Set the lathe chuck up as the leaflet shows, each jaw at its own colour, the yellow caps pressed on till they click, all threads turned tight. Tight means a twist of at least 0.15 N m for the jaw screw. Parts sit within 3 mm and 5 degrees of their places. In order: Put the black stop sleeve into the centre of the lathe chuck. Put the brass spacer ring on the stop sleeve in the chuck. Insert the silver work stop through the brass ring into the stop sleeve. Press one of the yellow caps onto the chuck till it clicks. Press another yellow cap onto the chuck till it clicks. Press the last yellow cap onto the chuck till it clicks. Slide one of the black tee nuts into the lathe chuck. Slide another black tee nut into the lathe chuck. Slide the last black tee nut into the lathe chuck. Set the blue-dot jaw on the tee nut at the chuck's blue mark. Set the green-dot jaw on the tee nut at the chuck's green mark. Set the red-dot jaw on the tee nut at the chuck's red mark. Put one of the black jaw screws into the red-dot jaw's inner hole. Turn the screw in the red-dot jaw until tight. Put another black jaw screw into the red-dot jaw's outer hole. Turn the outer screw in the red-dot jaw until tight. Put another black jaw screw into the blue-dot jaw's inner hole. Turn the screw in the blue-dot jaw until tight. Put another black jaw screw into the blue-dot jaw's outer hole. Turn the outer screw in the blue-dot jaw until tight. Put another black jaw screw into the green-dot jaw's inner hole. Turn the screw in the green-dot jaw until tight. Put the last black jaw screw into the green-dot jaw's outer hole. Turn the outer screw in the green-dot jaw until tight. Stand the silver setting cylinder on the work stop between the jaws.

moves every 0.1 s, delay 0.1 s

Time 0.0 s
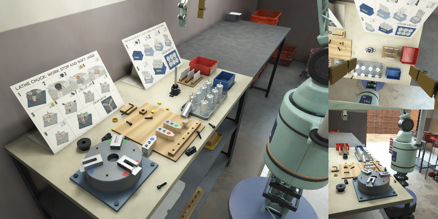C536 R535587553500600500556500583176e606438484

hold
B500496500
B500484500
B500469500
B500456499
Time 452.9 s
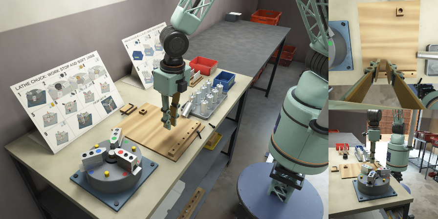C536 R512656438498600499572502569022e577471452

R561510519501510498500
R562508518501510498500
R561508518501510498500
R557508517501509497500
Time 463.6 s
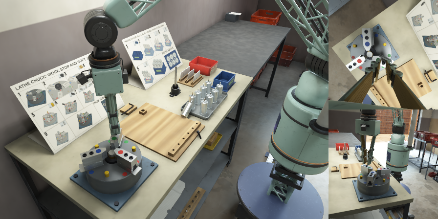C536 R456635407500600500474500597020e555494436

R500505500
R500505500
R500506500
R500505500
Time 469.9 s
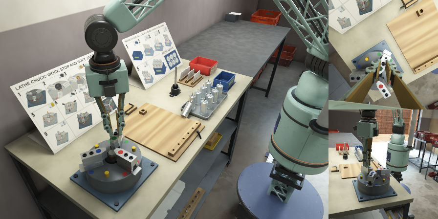C536 R456638407500600500591500542018e554495436

R500500500500459500500
R500500500500459500500
R500500500500459500500
R500501500500459500500
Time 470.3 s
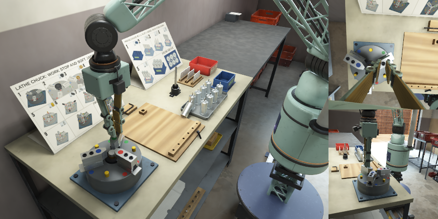C536 R456638407500600500557500582018e554495436

R500500500500459500500
R500500500500459500500
R500500500500459500500
R500500500500459500500
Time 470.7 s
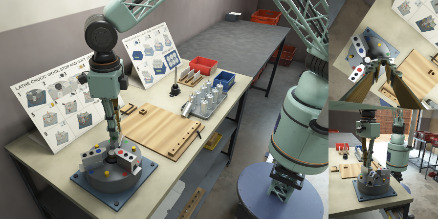C536 R456638406500600500493500600018e554495436

R500499500500459500500
R500500500500459500500
R500500500500459500500
R500500500500459500500
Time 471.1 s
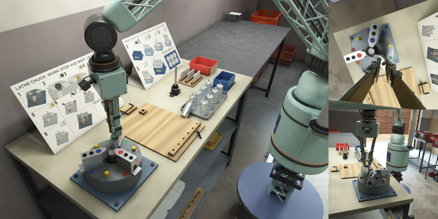C536 R456638406500600500437500578018e554495436

R500500500500459500500
R500500500500459501500
R500500500500460501500
R500499500500460500500
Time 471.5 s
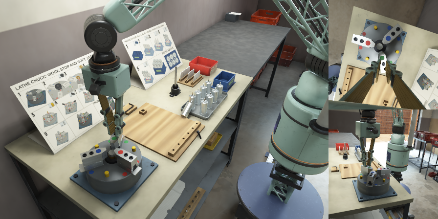C536 R456638406500600500404500528018e554495436

R500500500500459500500
R500501500500459500500
R500500500500459500500
R500500500500459500500
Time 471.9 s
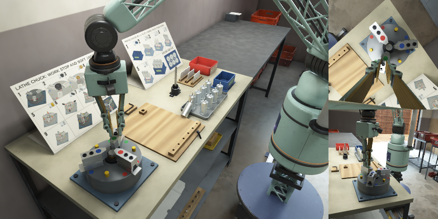C536 R456638406500600500405500469018e554495436

R500500500500459500500
R500500500500459500500
R500500500500459500500
R500500500500459500500
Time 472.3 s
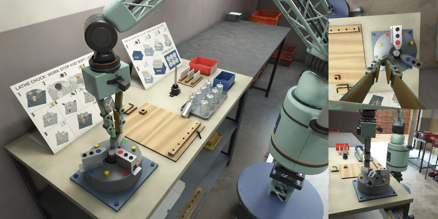C536 R456638406500600500439500420018e554495436

R500499500500470500500
R500500500500486500500
hold
hold
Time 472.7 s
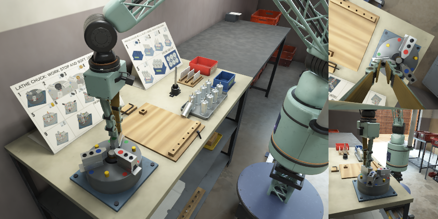C536 R456638406500600500471500404018e554495436

R500500500500501500482
hold
hold
hold
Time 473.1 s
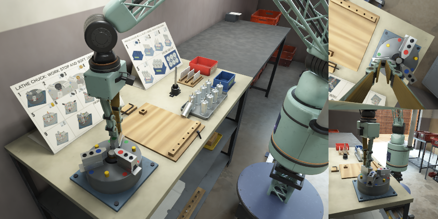C536 R456638406500600500471500404013e554495436

hold
hold
R500500500500504500500
R500500500500518500500
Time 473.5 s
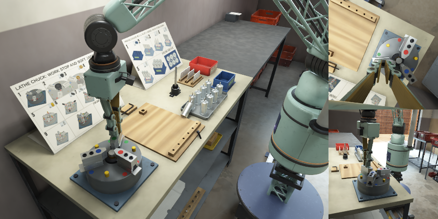C536 R456638406500600500468500405012e554495436

R500500500500533500500
R500500500500540500500
R500500500500541500500
R500500500500541500500
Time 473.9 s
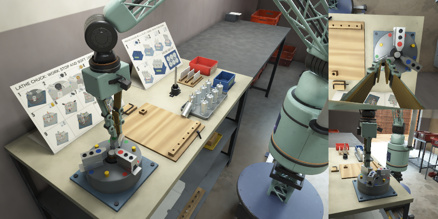C536 R456638406500600500425500434012e554495436

R500500501500541500500
R500500501500541500500
R500500500500541500500
R500500500500541500500
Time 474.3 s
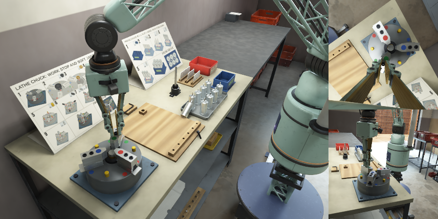C536 R456638407500600500401500489012e554495436

R500500500500541500500
R500500500500541500500
R500500500500541500500
R500500500500541499500
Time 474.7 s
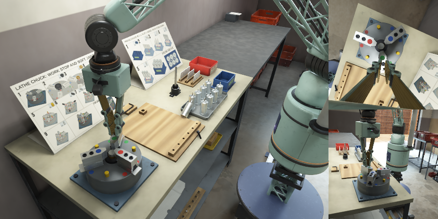C536 R456638407500600500408500540012e554495436

R500500500500541499500
R500500500500541500500
R501500500500541500500
R501499500500541500500
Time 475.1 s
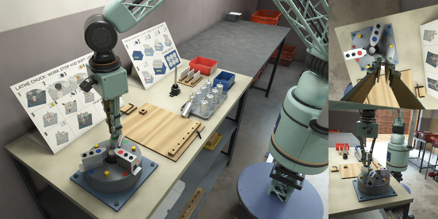C536 R456638407499600500454500589012e554495436

R500500500500541499500
R500500499500541499500
R500500499500541500500
R500499500500541500500
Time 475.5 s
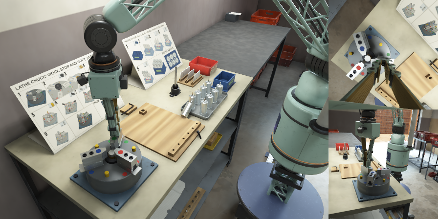C536 R456638407500600500513500599012e554495436

R500499500500541500500
R500500500500541500500
R500499500500541500500
R500499500500541500500
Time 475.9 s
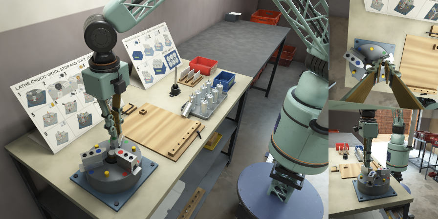C536 R456638407500600500567500575012e554495436

R500499500500541500500
R500499500500541500500
R500499500500541500500
R500499500500541500500
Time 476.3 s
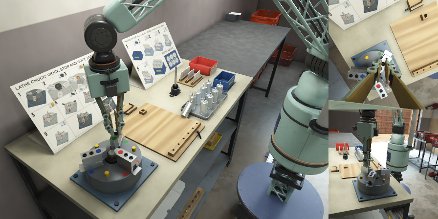C536 R456638407500600500597500524012e554495436

R500499500500541500500
R500499499500541500500
R500499499500542500500
R500499499500541500500
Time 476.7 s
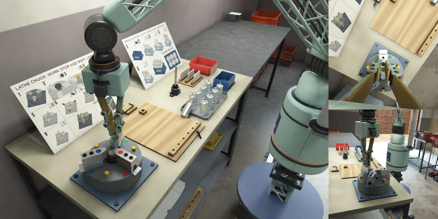C536 R456638407500600500593500464012e554495436

R500499500500535500500
R500499500500519500500
R500499500500506500500
hold
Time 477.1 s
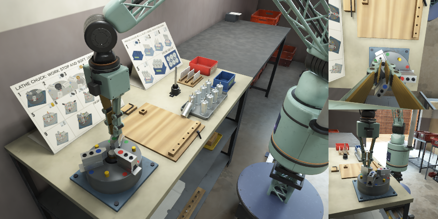C536 R456638407500600500577500436012e554495436

hold
R500499500500500500510
R500499500500500500506
hold
hold
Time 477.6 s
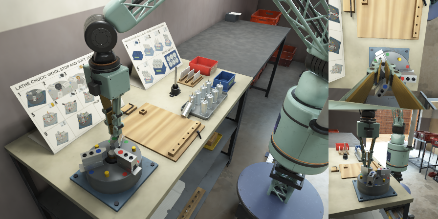C536 R456638407500600500577500436018e554495436

R500501500500493500500
R500501500500478500500
R500500500500465500500
R500500500500459500500
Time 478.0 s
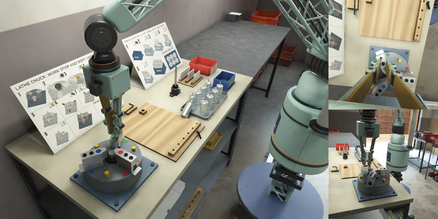C536 R456638407500600500588500453018e554495436

R500500500500459500500
R500500500500459500500
R500500500500459500500
R500500500500459500500
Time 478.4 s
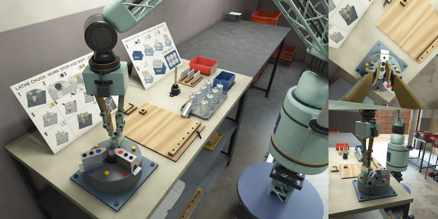C536 R456638407500600500599500512018e554495436

R500500500500459500500
R500500500500459500500
R500500500500459500500
R500500500500459500500
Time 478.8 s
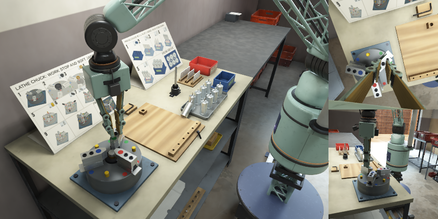C536 R456638407500600500580500560018e554495436

R500500500500459500500
R500500500500459500500
R500500500500459500500
R500500500500459500500
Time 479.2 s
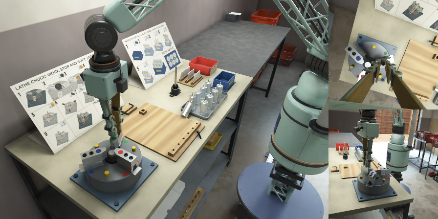C536 R456638407500600500524500597018e554495436

R500500500500459500500
R500500500500459500500
R500500500500459500500
R500500500500459500500
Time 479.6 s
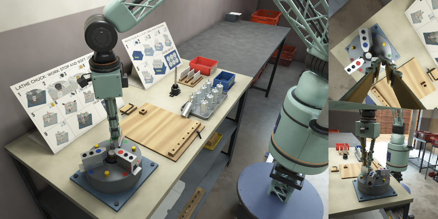C536 R456638407500600500472500596018e554495436

R500500500500459500500
R500500500500458500500
R500500500500458500500
R500500500500459500500
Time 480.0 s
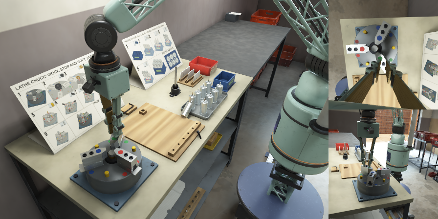C536 R456638407500600500418500557018e554495436

R500500500500460500500
R500500500500459500500
R500500500500459500500
R500500500500459500500
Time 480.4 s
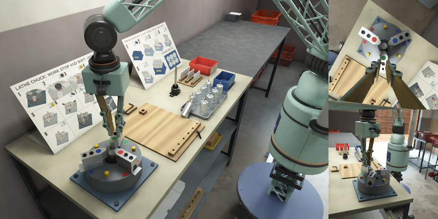C536 R456638407500600500400500500018e554495436

R500500500500459500500
R500500500500459500500
R500500500500459500500
R500500500500459500500
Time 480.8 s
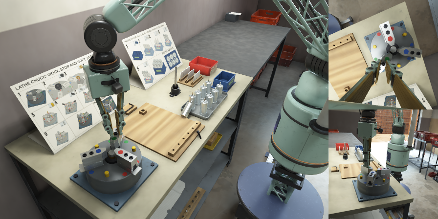C536 R456638407500600500414500450018e554495436

R500500500500459500500
R500500500499459500500
R500500500499468500500
R500500500500484500500
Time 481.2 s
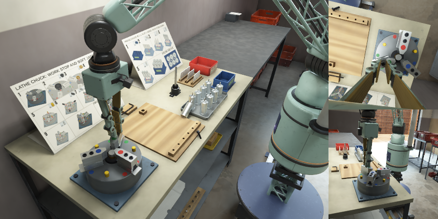C536 R456638407500600500464500407018e554495436

hold
R500500500
hold
hold
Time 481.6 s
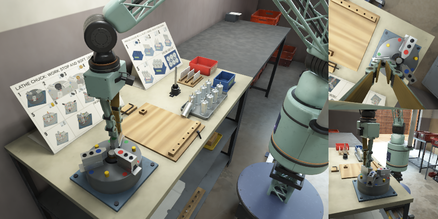C536 R456638407500600500471500404018e554495436

R500500500500500500482
hold
hold
hold
R500500500500509500500
